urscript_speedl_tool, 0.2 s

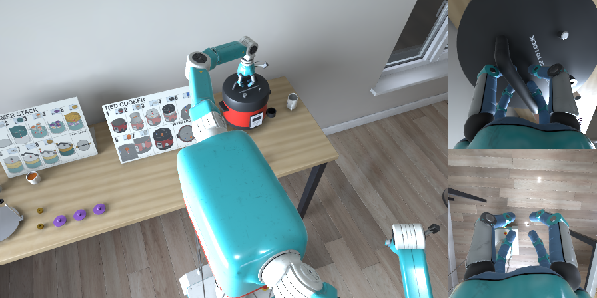R 560 1026 365, 40 90 17, -32 31 -90, 36, tips 0 -25 123, 24 0 123, 0 25 123, -25 0 123. L 100 1115 1229, 0 100 0, 72 0 -69, 30, tips 0 22 122, 21 0 122, 0 -21 122, -21 0 122. Base. Camera 1356, -1 80 59, 100 1 0

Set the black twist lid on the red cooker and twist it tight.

speedl(in_tool([0.000, 0.000, 0.000, 0.00, 0.00, 0.00]), a=5) # right
rq_move(182) # right
set_thumb([0.000, 0.000, 0.000]) # right
set_index([0.000, 0.000, 0.000]) # right
set_middle([0.000, 0.000, 0.000]) # right
set_ring([0.000, 0.000, 0.000]) # right
speedl(in_tool([-0.005, -0.003, -0.021, 0.00, 0.01, -0.68]), a=5) # left
rq_move(161) # left
set_thumb([0.000, 0.027, 0.000]) # left
set_index([0.028, 0.000, 0.001]) # left
set_middle([0.000, -0.027, 0.001]) # left
set_ring([-0.026, 0.000, 0.000]) # left
set_base([0.000, 0.000, 0.00])
